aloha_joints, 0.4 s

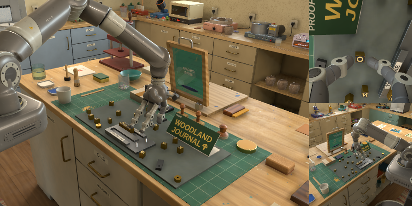R joints -17 64 -46 88 34 64 119, 639 -144 52, -5 0 -100, -100 5 5, 25, tips 0 -25 176, 30 124 157, 0 23 178, -30 122 159. Torso joints 878. Base. Camera -332 -832 693, 74 53 -42, 59 -81 2
[-0.293, 1.114, -0.802, 1.538, 0.600, 1.117, 2.079, 0.17, 0.000, -0.025, 0.176, 0.030, 0.124, 0.157, 0.000, 0.023, 0.178, -0.030, 0.122, 0.159, 0.878, 0.000, 0.000, 0.000]

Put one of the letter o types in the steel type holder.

[-0.287, 1.132, -0.792, 1.532, 0.619, 1.099, 2.079, 0.17, 0.000, -0.026, 0.176, 0.030, 0.124, 0.157, 0.000, 0.023, 0.178, -0.030, 0.126, 0.156, 0.878, 0.000, 0.000, 0.000]
